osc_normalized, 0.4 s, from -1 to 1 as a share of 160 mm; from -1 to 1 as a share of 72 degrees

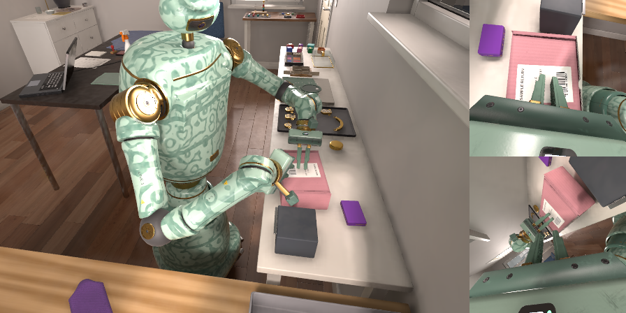R 459 -88 189, 9 85 -52, -28 -48 -83, 20. L 461 77 90, 19 -61 -77, -96 -26 -3, 12. Base. Camera 644 -722 713, -39 70 -59, 88 48 -1

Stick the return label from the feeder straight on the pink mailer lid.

[0.000, 0.000, 0.000, 0.000, 0.000, 0.000, 0.63, -0.194, -0.092, -0.044, 0.000, 0.000, 0.000, 0.78, 0.000, 0.000, 0.000]
